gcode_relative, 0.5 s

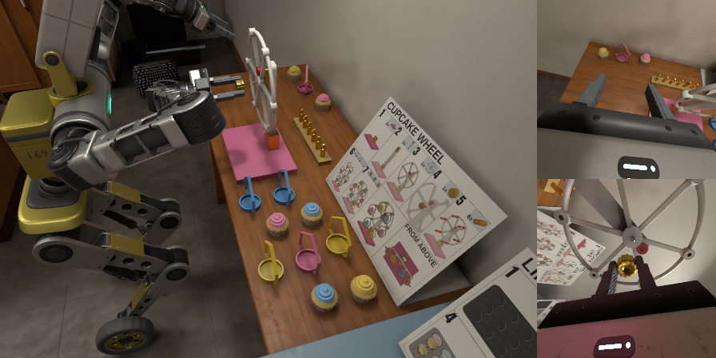R 448 -40 268, 100 -2 2, 1 86 51, 32. L 484 256 300, 81 8 -58, 5 -100 -7, 70. Base. Camera 273 -897 768, 21 69 -70, 96 -29 0

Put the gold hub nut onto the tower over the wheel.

T1 G91 G1 X15.8 Y25.1 Z-12.6 A-0.9 B0.3 C-0.2 S22.0
